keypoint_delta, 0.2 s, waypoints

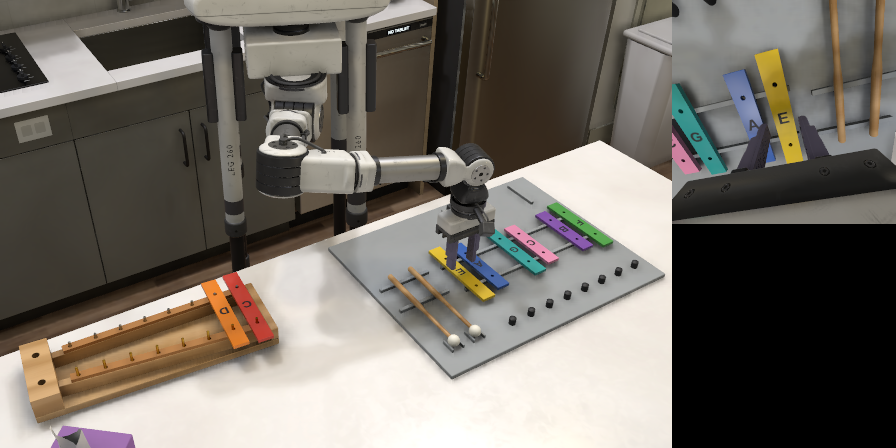R 254 984 1234, 0 100 -1, -86 -1 -51, 40. Base. Camera 1041, 0 59 81, 100 0 0

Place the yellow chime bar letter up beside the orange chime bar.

R502515497496500498504500502 B500500500
